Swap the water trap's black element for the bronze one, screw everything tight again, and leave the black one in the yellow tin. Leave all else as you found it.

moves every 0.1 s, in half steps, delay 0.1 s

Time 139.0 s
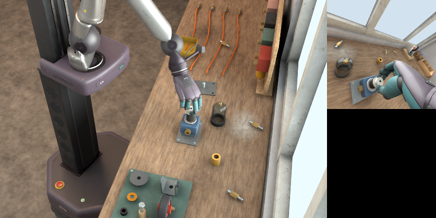C545 R525763513499600500562501421018t513532624i524563626m506566626r490541558l478541552e451651569

R499500502500442500500
R499500502502448500500t506522492r500501499e458500430
R497500503502450500500t507523492r500502499
R497500503502450500500e457508424
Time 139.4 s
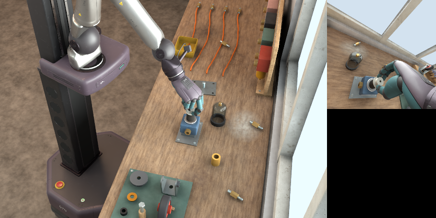C545 R525763513499600499584500446018t513532624i524563626m505566626r490542556l478542551e444651558

R497500503502446501500
R499500502502440501500e453520407
R499500504504434501500
R497500505504416501500
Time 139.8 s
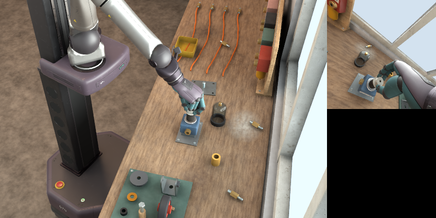C545 R525763513499600498596500472018t514532624i524564626m505565626r490543556l478542551e438653547

R497500505504396501500
R497500505504374501500
R497500503504362501500e489610352
R497500503504354501500
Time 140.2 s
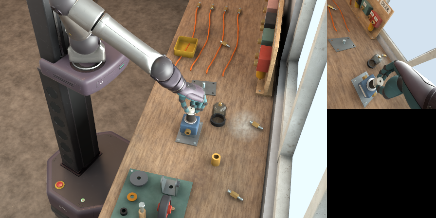C545 R525763513500600498590501543018t514532624i524564625m505565626r490543556l478542551e428668519

R497500503502352501500
R495500503502352501500
R495500503501352504500
R495500503501352504500
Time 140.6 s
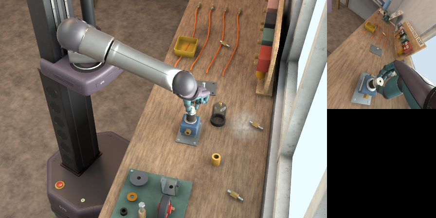C545 R526763513501600499535501594018t514531624i524563625m505565626r490543556l478542551e435681506

R494500501501352504500
R494500501501374504500
R494498501501406504500
R494498499499444502500
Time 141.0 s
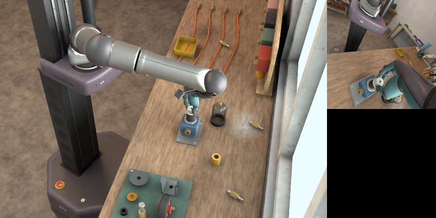C545 R526763513501600500456501590018t514531624i524563625m505565625r490543556l478542551e454693503

hold
R494498499
R494498499500500502500
hold
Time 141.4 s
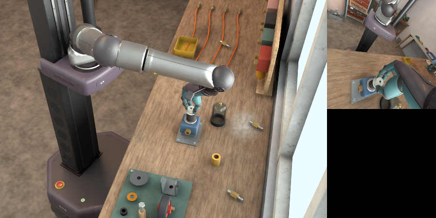C545 R526763513501600500441501581018t515531624i524563625m505564625r490543556l478542551e459695505

Rt505521492i498488496m501490496
R494498499500504502500t502509498i499495499m500496499
R494498499500508502500t500499500i500501500m500501500
R493498498500520502500t500497500i500503500m500503500
R496500499500536500500t501496500i500505500m500505500
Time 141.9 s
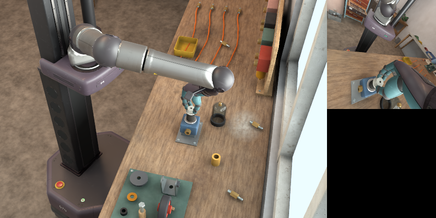C545 R526763513500600500442500582021t513529624i524564625m505565626r490543556l478542551e459695504

R496500499500570500500t502494500i500507500m500506500r500498504l501498502
R496500501500606500500t502495500i500505500m501503500l501498503e418472485
R496498499500634500500t501497500r500498507l500498506
R496496499500646500500l500499504
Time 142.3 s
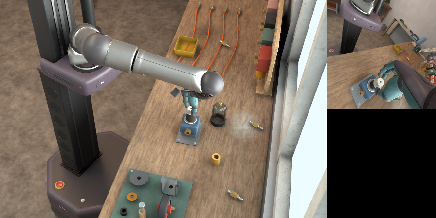C545 R525763513500600499482501598033t515523624i524570625m505570625r490541559l479540554e452692503

R498496500501650498500t500501500
R499498502501650498500r500500502l501500502
R499498502501650498500r500500502
R496498501501650498500
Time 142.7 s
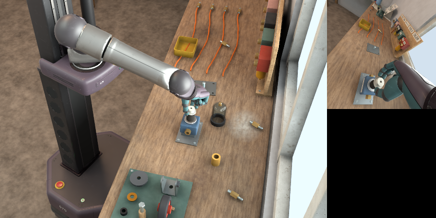C545 R525763513499600499564501577032t515523624i524571625m506570625r490541564l479539558e433679507

R496500501500646498500r500500502l500500502
R496500501500638498500l500500501
R499498502500618498500
R498496500500596498500
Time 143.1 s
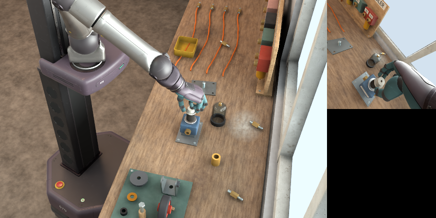C545 R525763513498600501600502496032t515524624i524571625m506571626r490541566l479539559e432658534

R498496500498578499500e554460619
R498496500498566499500
R500496500498556499500
R499494502500552498500e545488582
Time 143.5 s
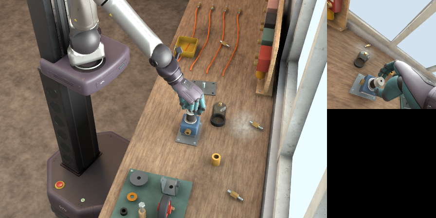C545 R525763513499600501589501455032t515524624i524571625m506570625r490541566l479539559e441652553

R498494500500550498500
R498496500500552500500e539498569
R498498500500554500500
R500498500500556500500
